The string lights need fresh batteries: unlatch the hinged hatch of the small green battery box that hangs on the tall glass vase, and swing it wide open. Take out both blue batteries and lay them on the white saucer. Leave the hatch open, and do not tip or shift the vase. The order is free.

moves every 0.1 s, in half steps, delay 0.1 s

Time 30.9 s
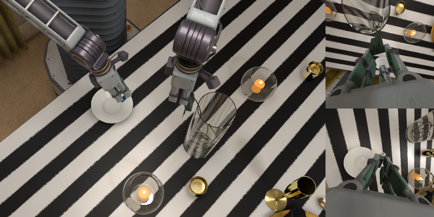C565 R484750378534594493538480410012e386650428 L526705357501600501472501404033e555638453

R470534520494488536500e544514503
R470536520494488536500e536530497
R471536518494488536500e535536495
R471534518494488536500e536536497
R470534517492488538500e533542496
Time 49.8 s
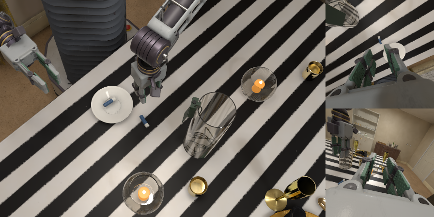C565 R438708364573504431431498427030e319658448 L504730370500600500415500448034e558645452

R500508503e503512495 L500508503e495514494
R500520503e505524496 L500520503e495526494
R500532503e503538497 L500532503e495540494
R500540503e502548496 L500540500e495546494
R500550503e503552495 L500550500e494548492
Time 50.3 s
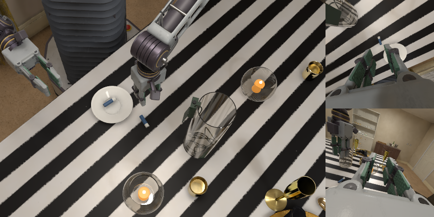C565 R438714364573504431431498427030e319662447 L504736370500600500415500448034e558649451

R498548501e503552495 L500548503e495548494
R498542501e502548496 L500542503e496548495
R500536503e503546497 L500538503e496546495
R500542503e503548495 L500542503e495548494
R500540503e502546496 L500540503e496548495
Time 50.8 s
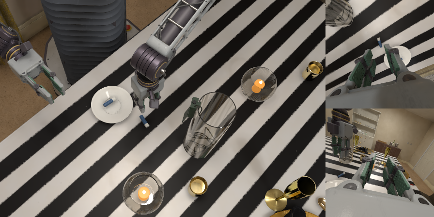C565 R438728365573504431431498427030e319677447 L504750370500600500415500448034e558663451

R501538502e503544497 L500538503e496546495
R500538503e503546497 L500538503e496546495
R500540503e503546497 L500540503e495546494
R498542501e502548496 L498542501e495546494
R500540503e502546496 L498540501e495546494
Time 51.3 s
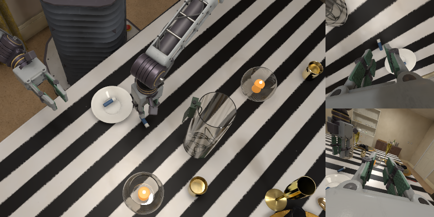C565 R438739364573504431431498427030e319689447 L504761370500600500415500448034e558675451

R500536503e503542497 L500536503e496544495
R500536503e503542497 L501538502e496546495
R500540503e503546497 L500540503e496546495
R498538501e503546497 L500538503e496546495
R500530500e502540499 L498530501e496544498
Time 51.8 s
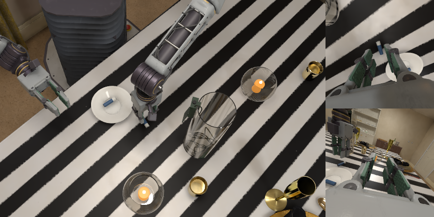C565 R438750364573504431431498427030e319700447 L504772370500600500415500448034e558686451

R500518503e503530500 L500518500e496534498
R501506504e502516499 L500506503
hold
L500496503
hold
